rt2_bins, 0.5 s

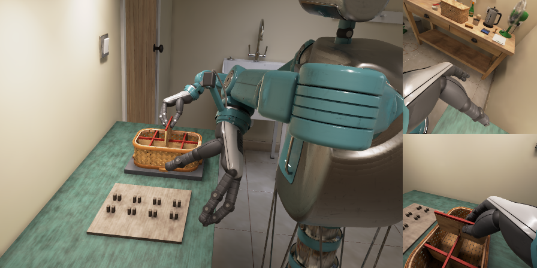R 508 -284 150, 2 63 -78, 100 1 3, 0, tips 15 39 124, 21 54 125, 4 55 125. L 370 380 298, 72 31 -62, 62 -69 38, 96, tips 15 12 123, 21 -106 124, 4 -106 125. Base. Camera 325 898 623, 5 -92 -39, -99 -8 7

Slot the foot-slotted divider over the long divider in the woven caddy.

0 128 129 125 125 130 130 255 130 131 126 128 126 127 128 127 127 128 128 128 128 128 128 0 128 128 128 128 128 128 128 128 128 128 128 128
